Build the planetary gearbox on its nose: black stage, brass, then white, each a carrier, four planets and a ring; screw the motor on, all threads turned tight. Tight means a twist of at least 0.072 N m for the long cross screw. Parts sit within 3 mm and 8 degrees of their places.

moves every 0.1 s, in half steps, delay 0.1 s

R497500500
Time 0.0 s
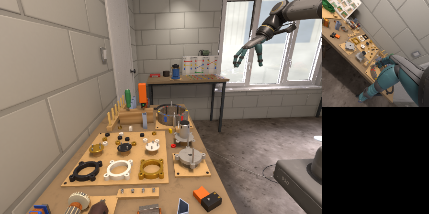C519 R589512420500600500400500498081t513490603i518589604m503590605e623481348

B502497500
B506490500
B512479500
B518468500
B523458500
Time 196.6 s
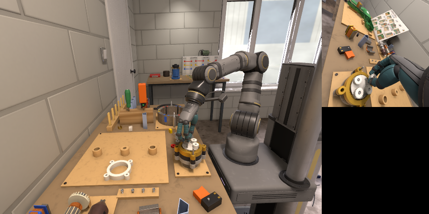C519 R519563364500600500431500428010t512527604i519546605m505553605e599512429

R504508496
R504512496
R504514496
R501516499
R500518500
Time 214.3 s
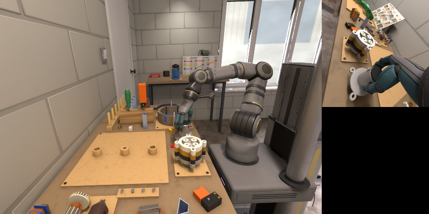C519 R521571402500600500431500428047t513509605i520570606m505569605e613524442

Rt500504500i500495500m500495500
Rt500504500i500495500m500495500
Rt500499500i500494500m500499500
Rt500506499i500496499m500496499
Rt501522495i499490497m500489496
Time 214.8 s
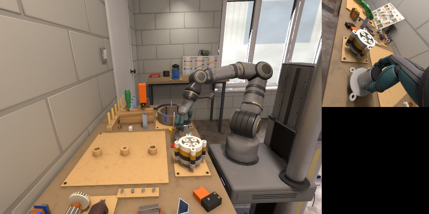C519 R521572402500600500431500428038t513512605i520563606m505563606e613524442

R499496501t503536488i498484496m499483494
R499480501t504540485i498481495m499481493e497504506
R500458500499498499500t504540484i498480494m499480492
R499432493499492499500i497479494
R498414486500484500500
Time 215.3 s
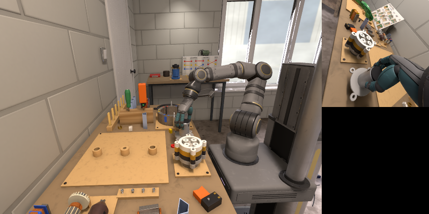C519 R521569402500600500431500428034t513515604i521562605m504562605e613525442

R497406473500472500500
R499410460500462500500
R501420445500454500500
R500434432500448500500
R499448422500446500500
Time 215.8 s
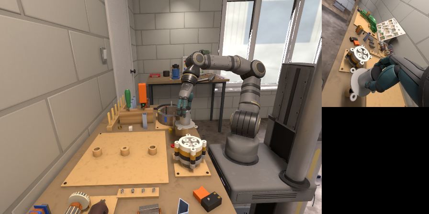C519 R521553395500600500447500415034t513515604i519562605m504562605e606522444

R499460416499446499500
R501466412500448500500
R501470412500448500500e421478483
R502474417500452500500
R500482424497456500500
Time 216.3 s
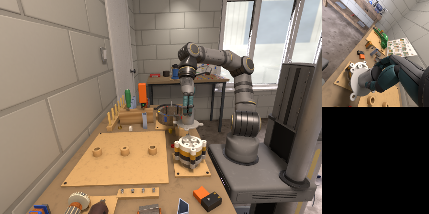C519 R521546381500600501477501403034t513515604i519562605m504562605e592517442

R500500438500464500500
R499518452499472501500t502539484
R500532470500482500500
R501536486
R499526496
